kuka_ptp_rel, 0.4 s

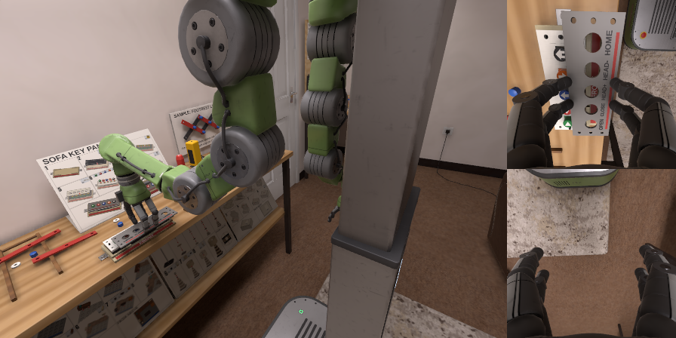R joints 94 -15 6 75 158 76 65, 65 -422 610, 0 0 -100, 100 -1 0, 126, tips 18 -74 147, 18 74 147, -18 74 147, -18 -74 147. L joints 8 -3 44 66 129 136 121, 506 255 889, 0 -1 -100, -100 0 0, 51, tips 18 32 146, 18 -35 146, -18 -34 147, -18 35 147. Torso joints 761. Base. Camera -181 475 1330, 60 -68 -43, -78 -62 -9

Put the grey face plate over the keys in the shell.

R: PTP_REL {A1 0.20, A2 0.03, A3 0.00, A4 -0.03, A5 0.06, A6 0.02, A7 -0.23}
L: PTP_REL {A1 0.63, A2 9.08, A3 -5.54, A4 -5.81, A5 2.67, A6 -4.53, A7 2.37}
L: GRIP(36.1)
